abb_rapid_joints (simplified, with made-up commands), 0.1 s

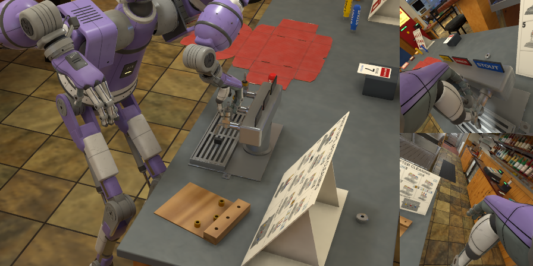R joints 16 115 37 74 118 -71 -6, 522 -453 424, 12 7 -99, 98 12 12, 96, tips 15 -12 123, 21 106 124, 4 106 125, -13 107 122. L joints 160 4 -125 103 116 -92 164, 443 54 182, 0 0 -100, -7 -100 0, 24, tips 17 -25 124, 24 -64 125, 6 -64 125, -10 -41 62. Torso joints 356. Base. Camera 1568 -1139 1212, -60 57 -56, 67 74 4
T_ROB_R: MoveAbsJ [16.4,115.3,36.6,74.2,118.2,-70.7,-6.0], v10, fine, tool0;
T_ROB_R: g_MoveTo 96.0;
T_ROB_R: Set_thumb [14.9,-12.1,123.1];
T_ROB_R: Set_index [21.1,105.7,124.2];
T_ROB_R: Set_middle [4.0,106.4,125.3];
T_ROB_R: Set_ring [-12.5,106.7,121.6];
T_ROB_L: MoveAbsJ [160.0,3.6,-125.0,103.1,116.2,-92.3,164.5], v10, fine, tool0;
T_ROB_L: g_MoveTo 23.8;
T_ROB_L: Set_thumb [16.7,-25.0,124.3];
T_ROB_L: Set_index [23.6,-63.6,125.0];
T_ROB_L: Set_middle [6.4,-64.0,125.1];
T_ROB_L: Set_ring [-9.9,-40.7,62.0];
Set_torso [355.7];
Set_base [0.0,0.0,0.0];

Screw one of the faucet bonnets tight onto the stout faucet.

T_ROB_R: MoveAbsJ [16.4,115.4,36.7,74.1,118.2,-70.8,-6.0], v10, fine, tool0;
T_ROB_L: MoveAbsJ [154.3,13.1,-114.6,115.9,94.4,-95.4,150.2], v600, fine, tool0;
T_ROB_L: g_MoveTo 8.9;
T_ROB_L: Set_thumb [16.7,-49.0,116.3];
T_ROB_L: Set_index [21.6,-51.6,121.0];
T_ROB_L: Set_middle [5.4,-53.0,120.1];
T_ROB_L: Set_ring [-9.9,-40.7,59.0];
Set_torso [354.8];
Set_base [-0.1,0.0,0.0];
